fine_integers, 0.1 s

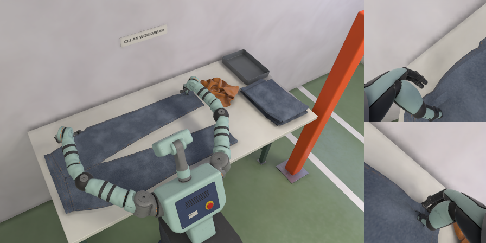R 797 -410 18, 0 0 -100, 95 -30 0, 0, tips 14 37 102, 22 47 104, 4 49 105. L 772 439 44, 0 0 -100, -94 -35 0, 57, tips 13 -5 105, 18 -74 105, 3 -75 105. Base. Camera -541 490 1554, 55 -36 -75, -52 -85 3
79691,-41032,1787,-25310,-18552,-26,0,1407,3655,10211,2161,4734,10441,368,4854,10459,77248,43929,4421,25786,-17928,-15,5700,1285,-468,10492,1768,-7405,10528,294,-7450,10515,0,0,0

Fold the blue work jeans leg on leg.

79683,-41041,1796,-25311,-18551,-25,0,1635,5656,9181,1651,3295,9722,393,4110,10138,76940,43835,4295,25783,-17928,-19,5813,1294,-397,10488,1763,-7452,10524,299,-7501,10515,-16,1,0
